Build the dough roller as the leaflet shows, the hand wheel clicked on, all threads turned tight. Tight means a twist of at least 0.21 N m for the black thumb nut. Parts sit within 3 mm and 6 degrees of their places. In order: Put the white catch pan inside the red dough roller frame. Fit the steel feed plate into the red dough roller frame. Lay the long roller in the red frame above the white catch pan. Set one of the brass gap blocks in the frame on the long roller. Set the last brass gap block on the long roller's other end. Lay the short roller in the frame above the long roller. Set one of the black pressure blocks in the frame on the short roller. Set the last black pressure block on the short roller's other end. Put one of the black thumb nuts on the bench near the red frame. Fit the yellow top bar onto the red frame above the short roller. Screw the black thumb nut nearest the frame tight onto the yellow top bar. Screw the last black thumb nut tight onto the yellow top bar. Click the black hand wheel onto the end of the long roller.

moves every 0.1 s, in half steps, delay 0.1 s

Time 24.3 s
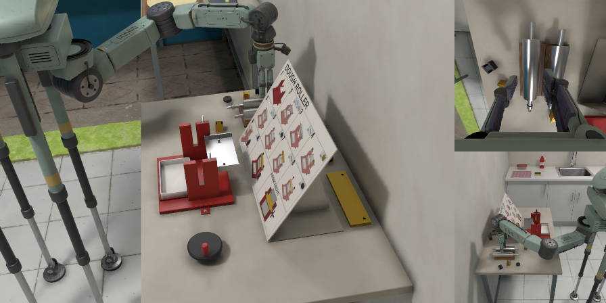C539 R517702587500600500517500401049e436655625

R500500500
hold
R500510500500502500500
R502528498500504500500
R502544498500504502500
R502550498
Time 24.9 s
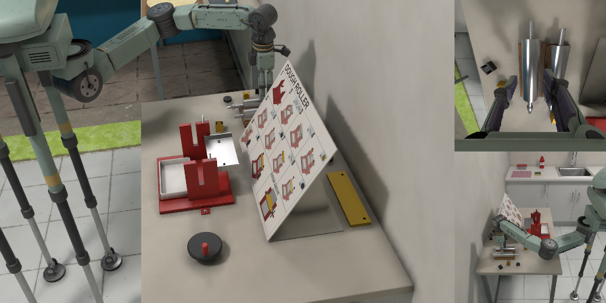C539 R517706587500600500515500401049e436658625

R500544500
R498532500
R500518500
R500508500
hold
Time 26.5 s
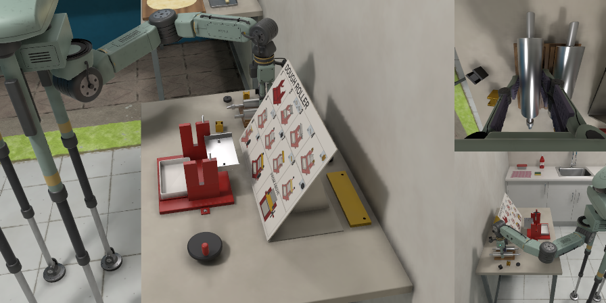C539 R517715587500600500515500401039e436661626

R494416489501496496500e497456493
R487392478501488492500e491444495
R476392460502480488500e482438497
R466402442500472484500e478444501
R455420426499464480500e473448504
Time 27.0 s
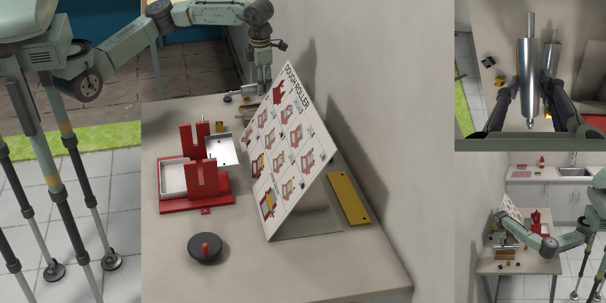C539 R514693581506600501525500403039e433649626

R450430417497458477500e473450502
R446442415495456477500e476452498
R445448411492456474500
R444450406490454472500e497478491
R444452406488454472500e511484483
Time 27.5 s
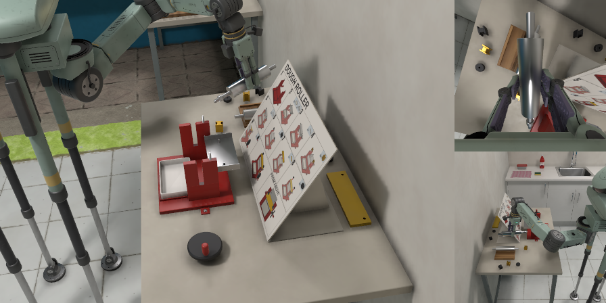C539 R502679562524597504554490417039e428639625

R444458406486454474500e526494474
R444462406484456471500e526480465
R442468404482456471500e533480455
R440468402480456471500e539474443
R442474404476458470500
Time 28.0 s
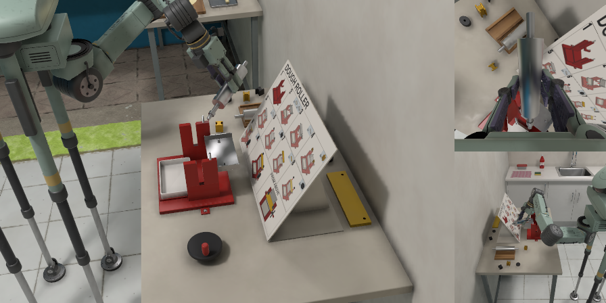C539 R486669535549587507577461450039e435633615

R442478402475458468500e538462421
R440484402473460467500e545468406
R441492400470462469500e543468393
R445514409470466471500e546484388
R448534417472470473500e542494385
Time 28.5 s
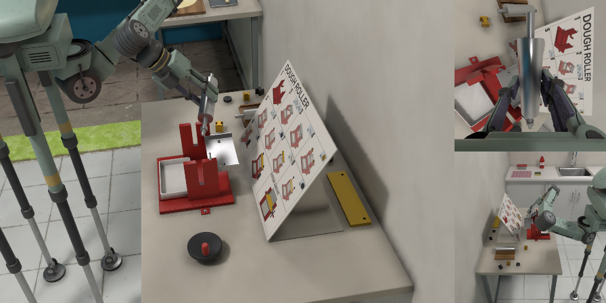C539 R472665510568572510573432490039e446625590

R462558442481480481500e532502410
R477572466488488488500e520506436
R488570486493494495500e516514462
R495554495e513516482
R498526500
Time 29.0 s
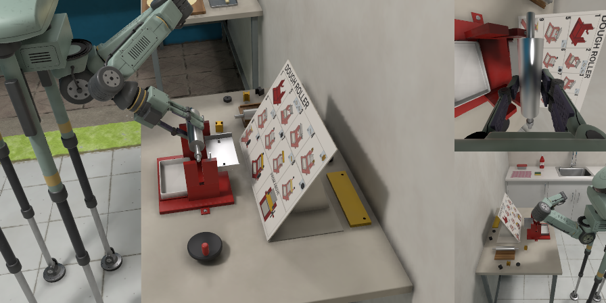C539 R465681499576564511564423509039e452627575

hold
hold
hold
hold
R500506500
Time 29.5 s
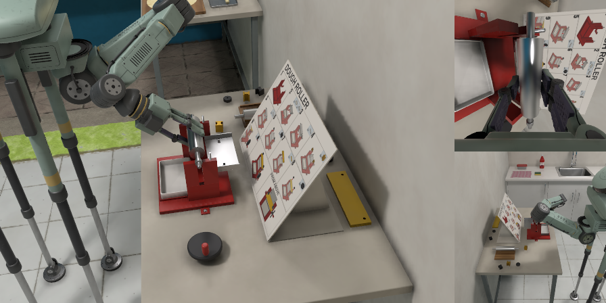C539 R465684499575565511564424509039e453628575

R500516500
R498520500500500498500
R498520500
R498528500
R498540500
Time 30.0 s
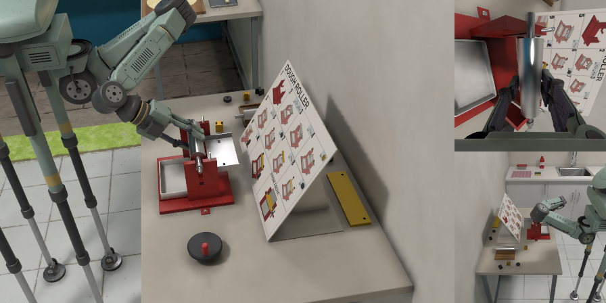C539 R465689499576564511564423509039e454630573

R498548500500500500500
R498548500e510516485
R498546500e509516483
R498542500e510516485
R498534502e508516489
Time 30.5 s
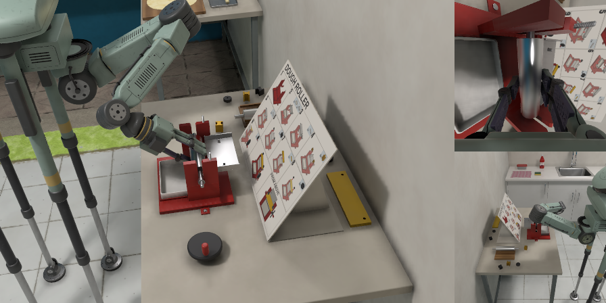C539 R465701499576564511564423509039e457634570

R498520500e505510493
R498508500e503504496
Re500500498
hold
hold
R500498500
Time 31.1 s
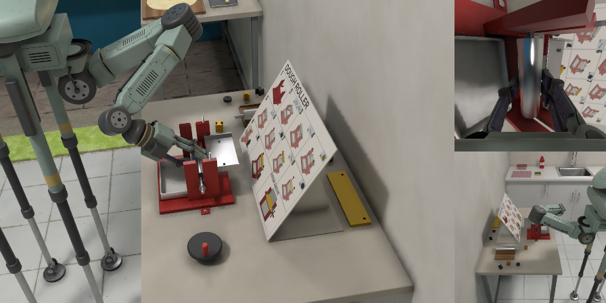C539 R465705499576564511563423509039e458636568

hold
hold
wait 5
R500500500500500500510
R500500500500500500507
hold
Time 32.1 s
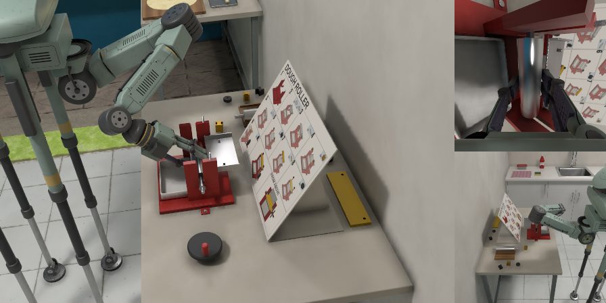C539 R465705499576564511564424509046e458637569

hold
hold
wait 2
R484488498
R466472497498498500500
R449444502493496503500
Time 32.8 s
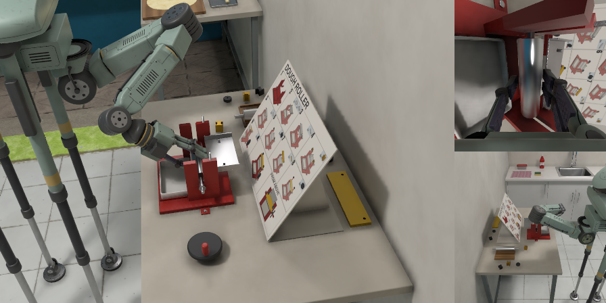C539 R463703499576564511564424510046e458636567

R445424514487490508495
R468416540477480515500
R495418562468468521500e481504612
R522432578463460527500e472522639
R537444589461454530500e453518651
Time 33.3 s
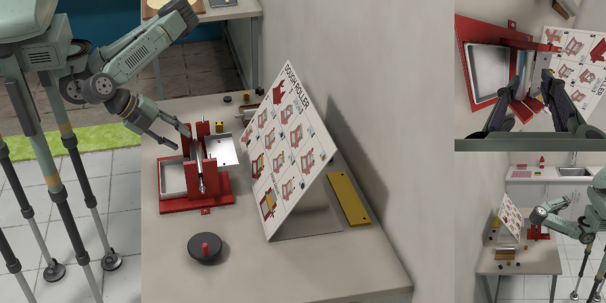C539 R455684508566575510568435534041e453635587

R546460594461450532500e441522645
R548474598463444533500e429516633
R549496601464440535500e432532615
R549514601468440536500e441544594
R546534594475442533500e442528574
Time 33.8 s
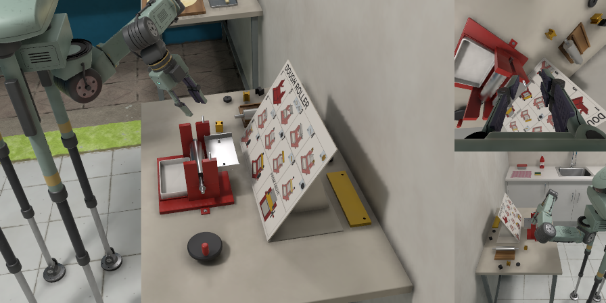C539 R466678532536593505554474580041e437643619

R543550590481444531500e446522560
R540562585485446530500e460532547
R535572576489450529500
R530584565492458525500
R524590552495466519500
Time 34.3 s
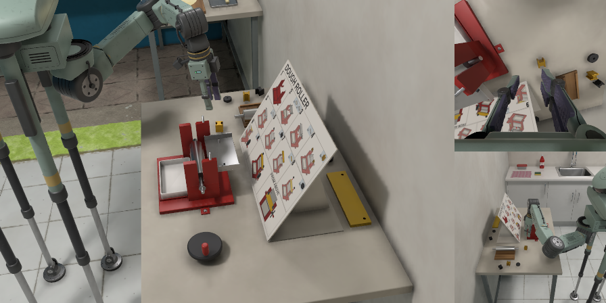C539 R477693554507600501514498599041e428653631

R515576531498480510500
R506556513501492504500e499522506
R501528504502498500500e500508502
Re498498502
R500500500
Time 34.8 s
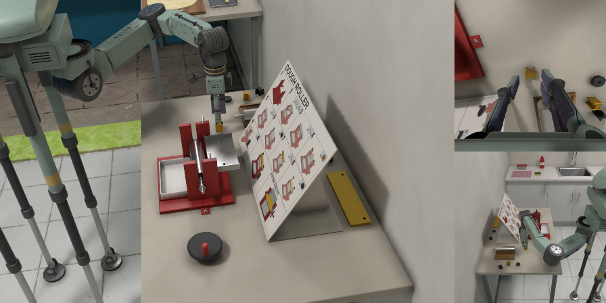C539 R479707560500600500501500600041e427659633

R500500498500500500500
R500502498
R500514500
R500526500
R500534500
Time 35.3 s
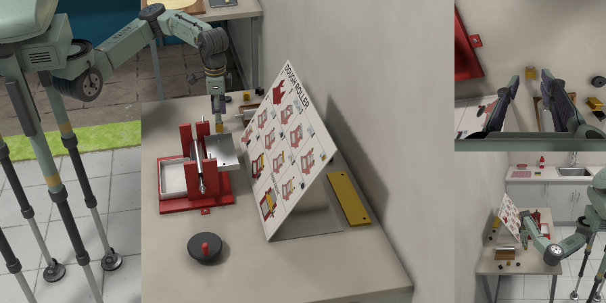C539 R479709560500600500501500600041e428660633

R498534500
R498526500
R500518500
hold
hold
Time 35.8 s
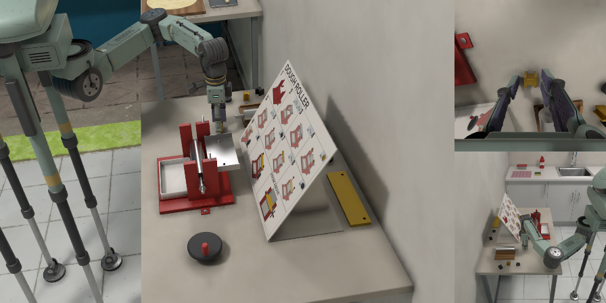C539 R479716560500600500501500600041e428663633

hold
R500500500500500500471
hold
hold
hold
hold
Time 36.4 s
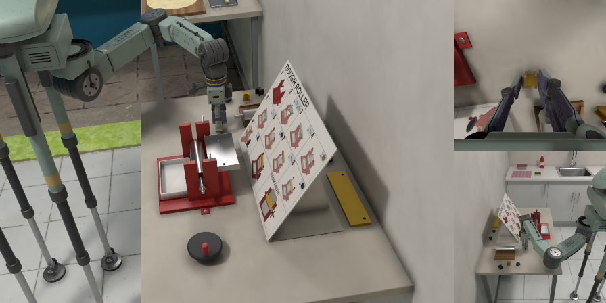C539 R479716560500600500501500600028e428663633

hold
hold
hold
hold
hold
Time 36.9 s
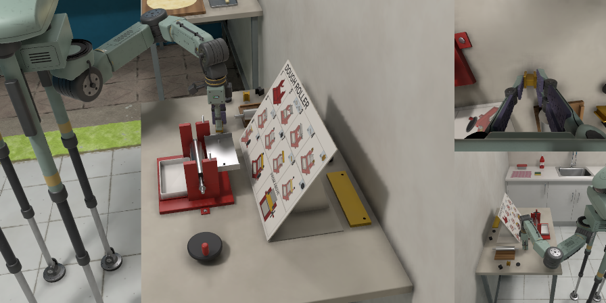C539 R479716560500600500501500600022e428663633

R500478500
R500450500e499468496
R501416496
R500394490
R496388475500498500500
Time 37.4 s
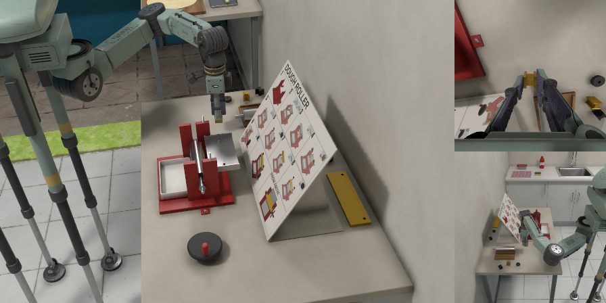C539 R479701559500600500501500600022e428656632

R493392456e522436463
R492406432500496500500e532434450
R491418412500494500500e540436437
R487434401500494500500e545446428
R486442395500494500500e544448422
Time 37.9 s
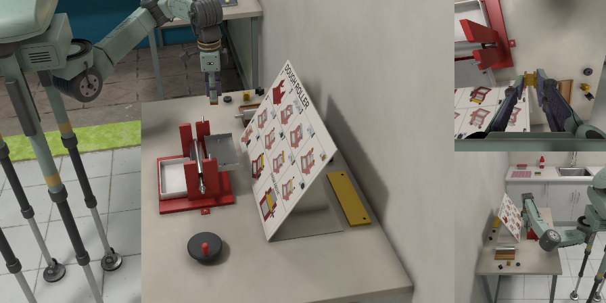C539 R477678541500600500497500600022e436640618

R486450393500494500500e541452419
R487456387498494500500e538454413
R487462385498494500500e534460408
R487468385498494500500e541482403
R485476384500494500500e546500400
